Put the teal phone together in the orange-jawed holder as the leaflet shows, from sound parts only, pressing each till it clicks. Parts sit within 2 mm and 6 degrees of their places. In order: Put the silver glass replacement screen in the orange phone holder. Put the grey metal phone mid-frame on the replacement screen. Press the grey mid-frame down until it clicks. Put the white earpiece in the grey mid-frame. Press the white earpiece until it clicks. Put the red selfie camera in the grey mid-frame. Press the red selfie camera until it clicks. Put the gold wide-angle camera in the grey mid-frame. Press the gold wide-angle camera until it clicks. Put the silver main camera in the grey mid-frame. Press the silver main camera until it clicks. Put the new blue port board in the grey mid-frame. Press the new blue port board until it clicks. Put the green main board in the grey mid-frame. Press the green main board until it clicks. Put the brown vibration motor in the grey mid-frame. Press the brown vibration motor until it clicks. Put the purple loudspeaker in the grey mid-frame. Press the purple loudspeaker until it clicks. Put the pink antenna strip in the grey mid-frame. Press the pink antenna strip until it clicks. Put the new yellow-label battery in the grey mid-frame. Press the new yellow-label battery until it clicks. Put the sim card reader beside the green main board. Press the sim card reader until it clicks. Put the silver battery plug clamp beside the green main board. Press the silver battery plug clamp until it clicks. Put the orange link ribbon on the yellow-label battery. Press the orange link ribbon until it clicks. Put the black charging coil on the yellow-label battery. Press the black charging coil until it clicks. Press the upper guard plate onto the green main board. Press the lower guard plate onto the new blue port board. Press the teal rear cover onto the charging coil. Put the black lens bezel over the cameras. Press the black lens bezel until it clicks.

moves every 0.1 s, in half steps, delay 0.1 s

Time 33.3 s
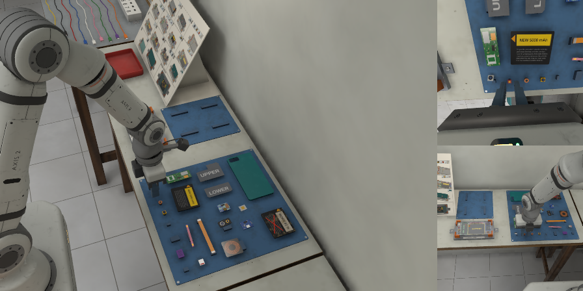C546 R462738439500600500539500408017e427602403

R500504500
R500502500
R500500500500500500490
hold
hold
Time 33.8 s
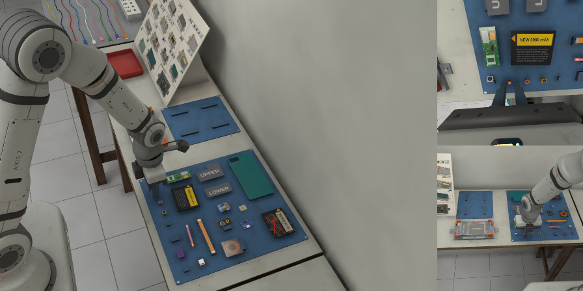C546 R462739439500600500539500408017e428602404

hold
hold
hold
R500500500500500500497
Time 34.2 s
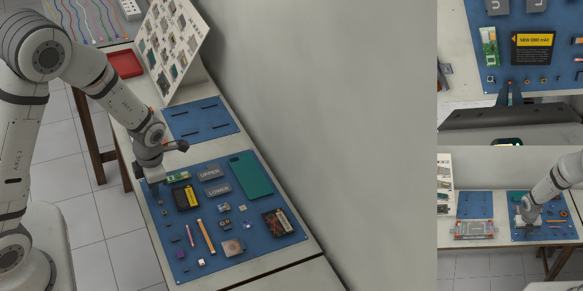C546 R462739439500600500539500408007e428602404

hold
hold
R498482504
R496464512
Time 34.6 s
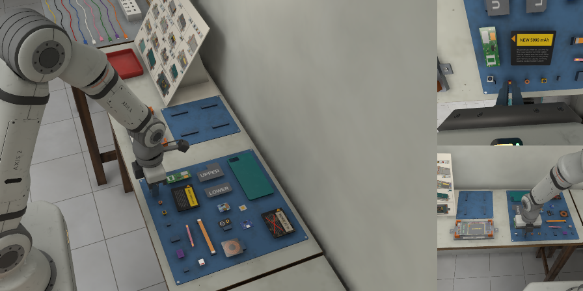C546 R462739439500600500539500408007e428602404

R488458541
R482464572
R477478594
R476490602
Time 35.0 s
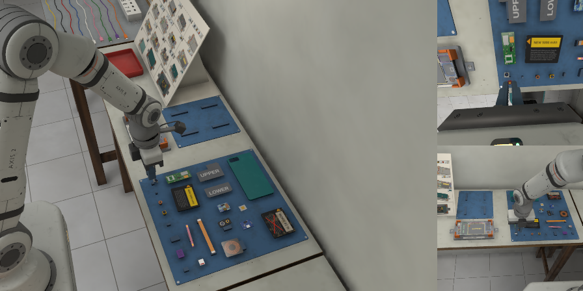C546 R459731450500600500539500408007e423600403

R474498605
R474500605502502501500
R475500604
R474500605
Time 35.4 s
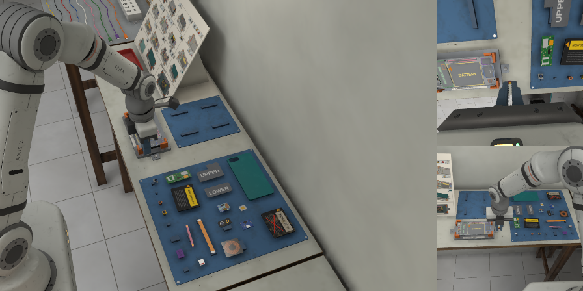C546 R454730472500600500538500408007e422605414

R474500605
R474500605
R475500604
R475502604501502498500
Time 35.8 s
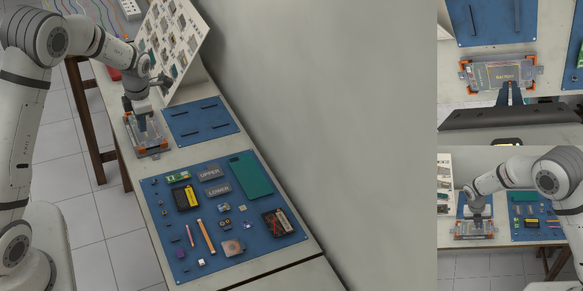C546 R449730492500600500538500408007e420613427

R477504596
R479508581
R487514552
R494518526
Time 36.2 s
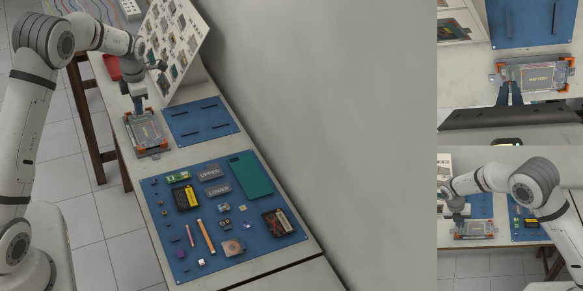C546 R443731514500600500537500407007e418622439

R498512508
R499504502
hold
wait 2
R500506500
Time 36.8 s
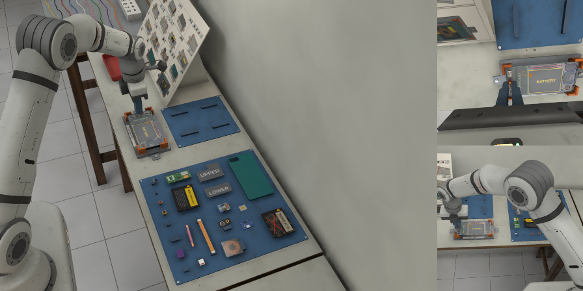C546 R443733516500600500537500407007e418625442

R500512500
R500512500
R500508500
R500504500
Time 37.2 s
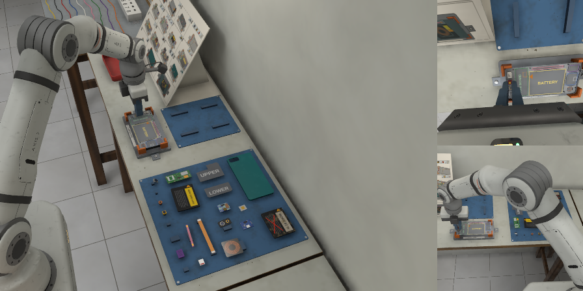C546 R443736516500600500537500407007e419626442

R500502500500500500506
hold
hold
hold
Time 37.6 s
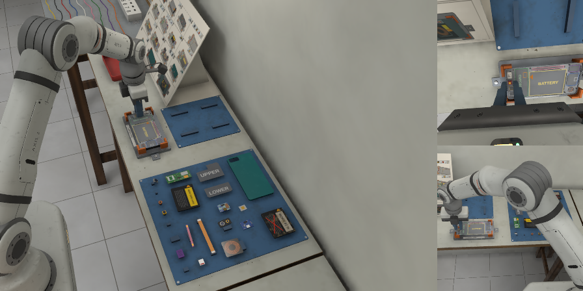C546 R443736516500600500537500407013e419626442

hold
R500490500
R500484500500500500487
R498486499
hold
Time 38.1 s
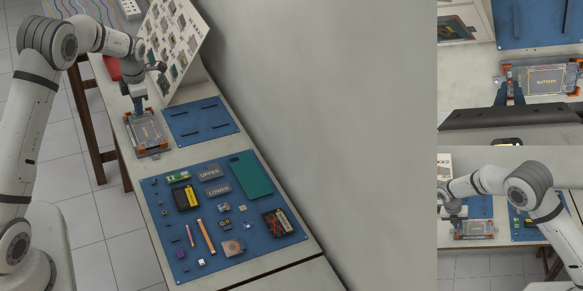C546 R443734516500600500537500407007e418626442

R500500500
hold
R501508498
R500514496
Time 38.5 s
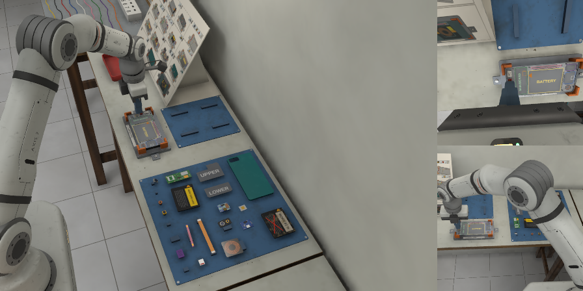C546 R443734516500600500537500407000e418625442

R499516497
R500512500
R500516500
R500518500
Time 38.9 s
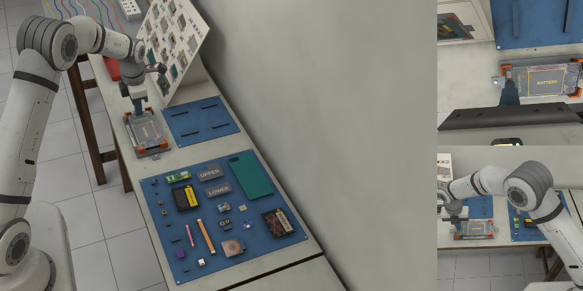C546 R443736515500600500537500407000e419626442

R500518500
hold
hold
R500506500
R501496498
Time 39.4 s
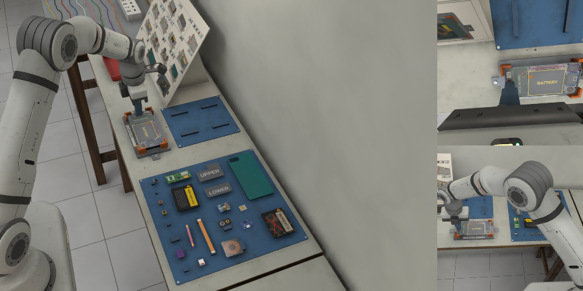C546 R443736515501600501537500407000e419626442

R502480492
R505466480
R515472447
R525486414500500500519
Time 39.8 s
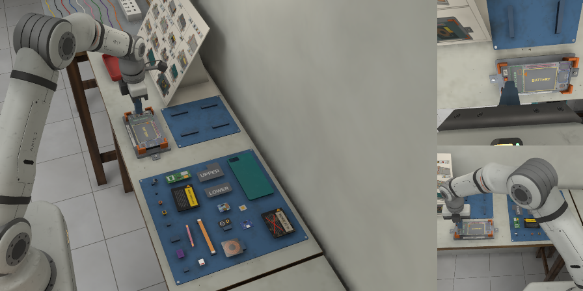C546 R444731512500600500537500407000e418623440

R532494395
R531498393499498502500
R530500392
R531500390
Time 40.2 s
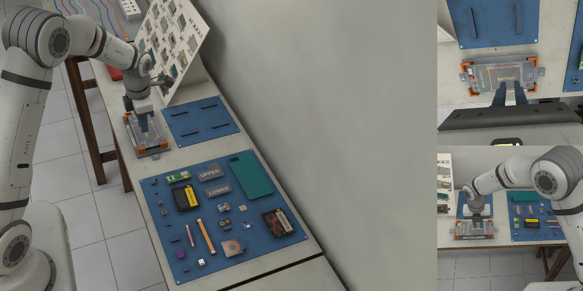C546 R450731490500600500538500408019e421613428

R532498391
R531500393
R531500393500498500500
R532500391
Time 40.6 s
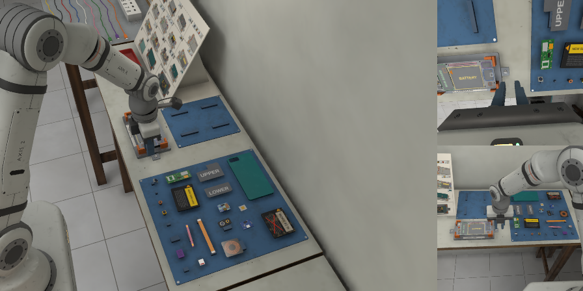C546 R457731467499600500538501408019e423606415

R532498391
R531500393
R530500392498498499500
R531502393
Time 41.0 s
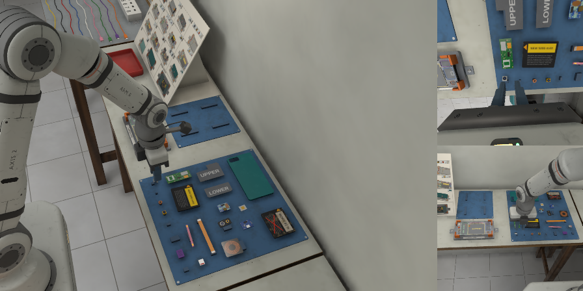C546 R464731444499600501539501408019e424600402

R530508401
R524516416
R516522445
R508522475
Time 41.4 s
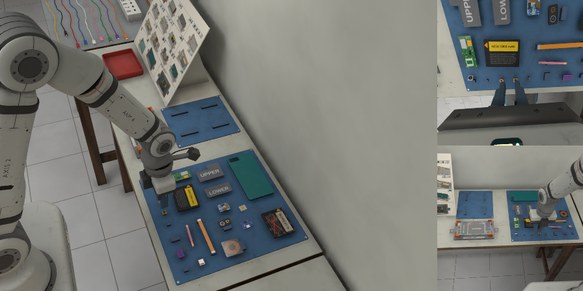C546 R469733424499600501540501408019e426598393

R504514493
R501506498
hold
hold
hold
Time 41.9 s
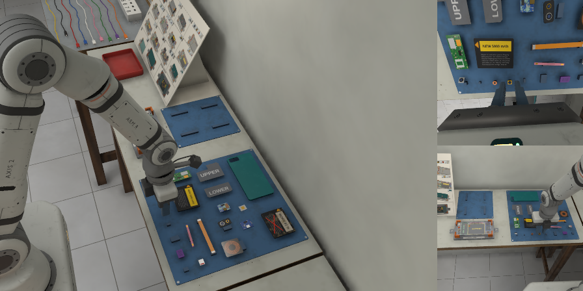C546 R470736422500600500540500408019e429599393

R500508500500504500500
R500516500500508500500
R500518500
R500512500
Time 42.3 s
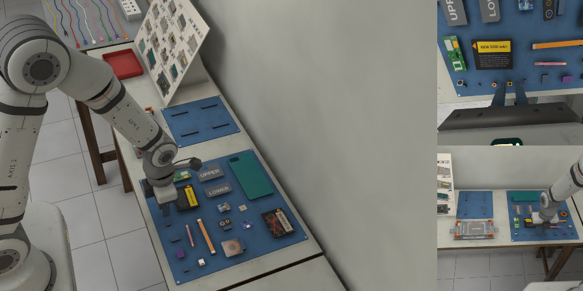C546 R470738422500600500537500407019e430600394

R500508500
hold
R500502500500502500500
R500500500500502500489
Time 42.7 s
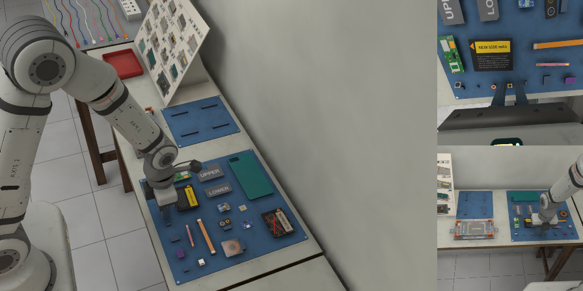C546 R470739422500600500536500407019e432601395

hold
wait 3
R500500500500500500497
hold
hold
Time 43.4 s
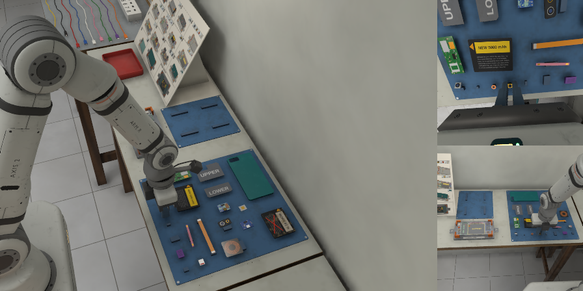C546 R470740422500600500536500407009e432601395

R499482502
R497466510
R488458537
R478462565500498500500
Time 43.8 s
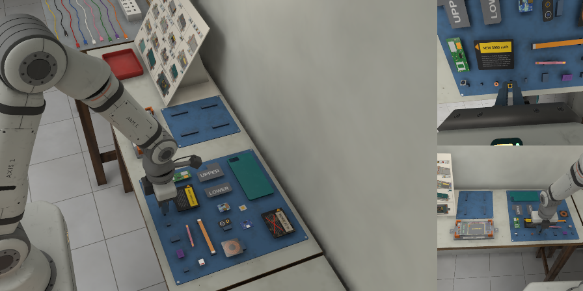C546 R470735424500600500536500407009e429600394

R473476585
R470490595
R470498599
R469500598
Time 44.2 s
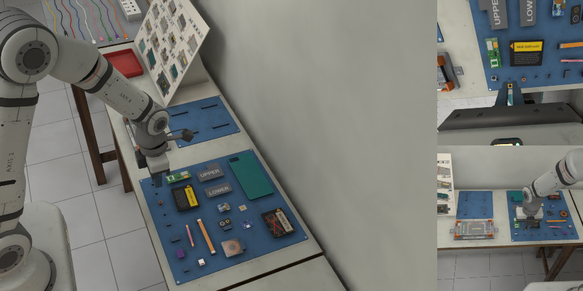C546 R464730443500600500536500407009e424599399

R467500597
R469500598
R470500599
R470500599
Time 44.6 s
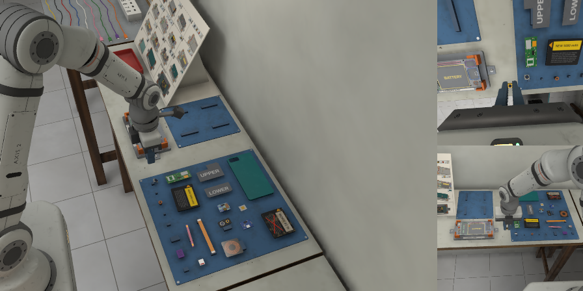C546 R457730464500600500536500407009e423603410

R469500598
R469500598
R469500598
R469500598500498500500
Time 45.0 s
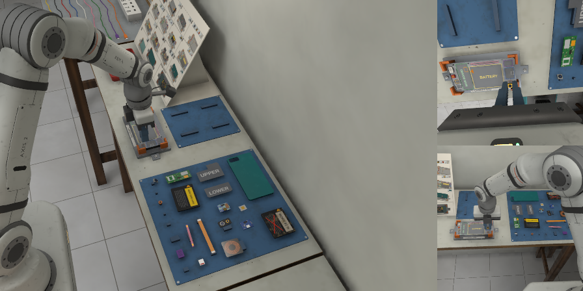C546 R451730485500600500536500407009e421609422

R469500598
R469500597
R472504587
R477510573
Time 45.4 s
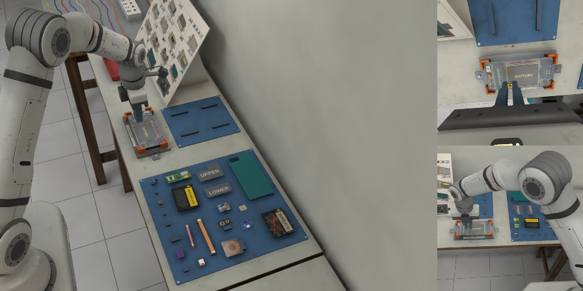C546 R445730503500600499537499407009e419617433

R485514548
R493516523
R497510505
hold
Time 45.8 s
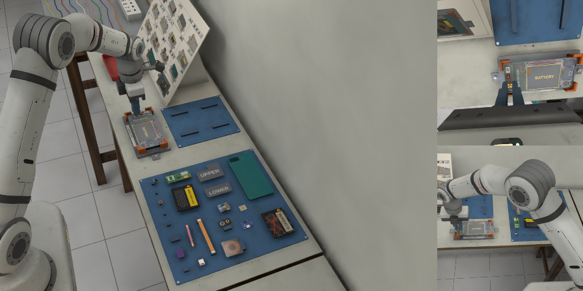C546 R441733515500600499537499407009e418624441

hold
hold
R500500500
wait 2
R500506500
R500514500
R500514500
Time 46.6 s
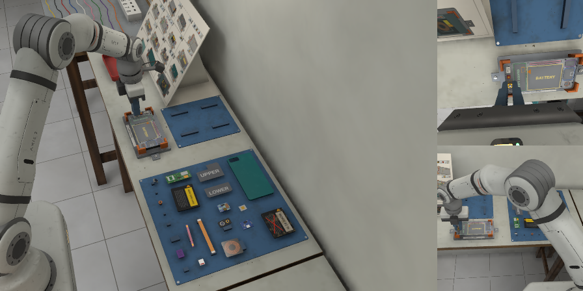C546 R441734515500600500537500407009e418624441

R500508500
R498504499
R500502500500500500506
hold
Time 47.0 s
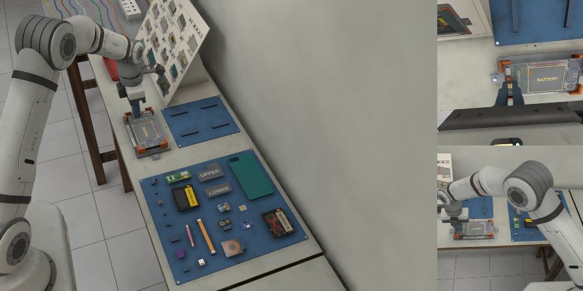C546 R441736515500600500537500407009e418625442

hold
hold
R498498499
R498490499
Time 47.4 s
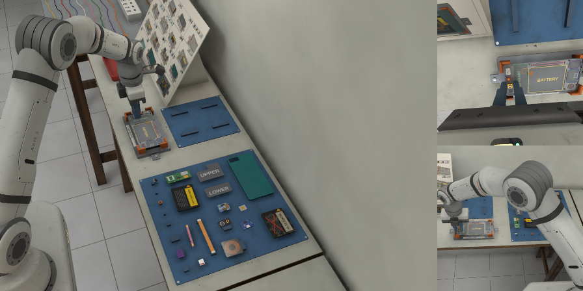C546 R441736515500600500537500407015e418625442

R500482500
R501484498
hold
hold
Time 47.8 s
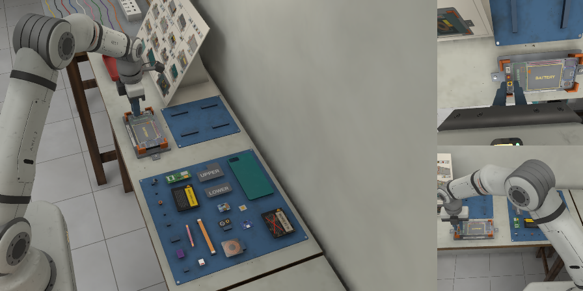C546 R441733514500600500537500407015e418624441

R499500502500500500485
hold
hold
hold
hold
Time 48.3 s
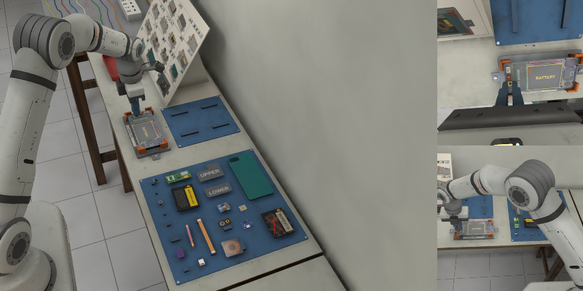C546 R441734515500600500537500407008e418624441

hold
R501500498
R501508498
R501514498
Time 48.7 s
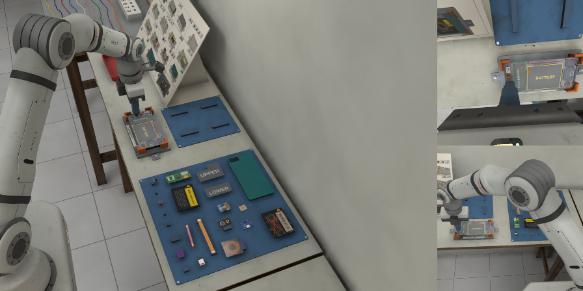C546 R441734514500600500537500407000e418624441

R500516500
R500512500
R500516500
R500520500500500500500
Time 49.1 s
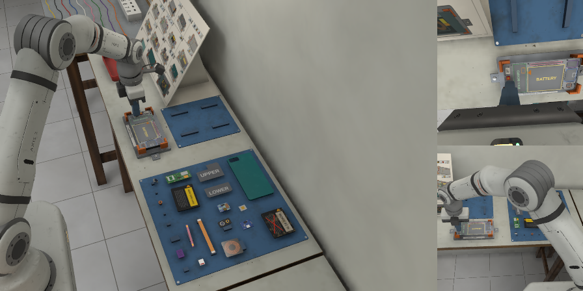C546 R441735514500600500537500407000e418625441

R500520500
hold
hold
R500508500
R501496498
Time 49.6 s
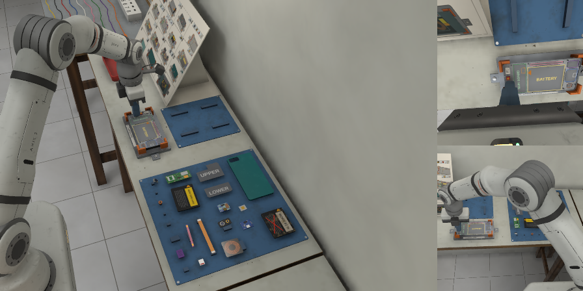C546 R441735514500600501537501407000e418625441

R501482494
R505470482
R515474452
R525486423500502500522
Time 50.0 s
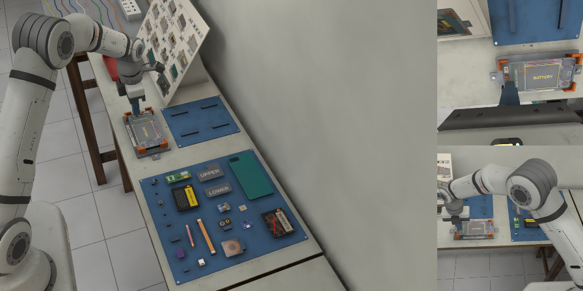C546 R442732513500600500537500407000e418622439

R532494404500504500500
R532498400
R533500398500502500500
R533500398498504499500
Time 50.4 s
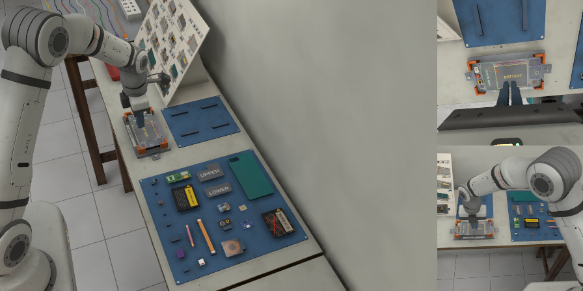C546 R448731494500600501536501407009e420613428

R533500398
R532500400500502500500
R531500399500504500500
R530500401
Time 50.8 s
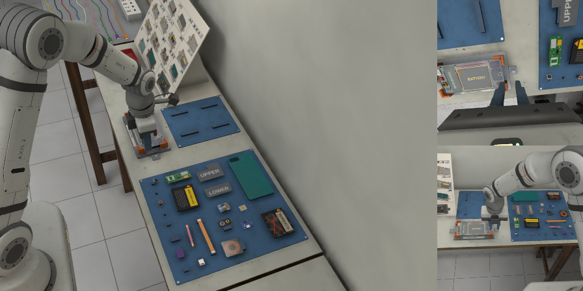C546 R455731472500600501534501406022e422606416

R530506410
R524514425498502499500
R515518452
R507518477
